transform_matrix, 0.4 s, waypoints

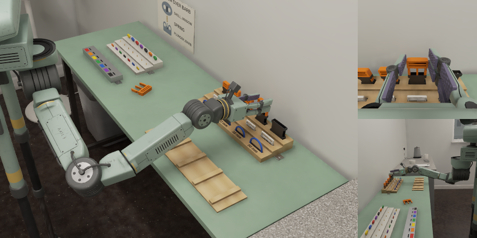R 894 -174 120, 94 29 -17, 30 -95 0, 46. Base. Camera 355 -1206 901, 20 77 -60, 97 -25 0
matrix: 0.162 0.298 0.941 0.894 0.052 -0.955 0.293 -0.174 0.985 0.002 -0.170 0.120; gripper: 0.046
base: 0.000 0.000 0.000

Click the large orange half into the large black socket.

matrix: 0.167 0.303 0.938 0.894 0.051 -0.953 0.298 -0.174 0.985 -0.002 -0.174 0.110; gripper: 0.037
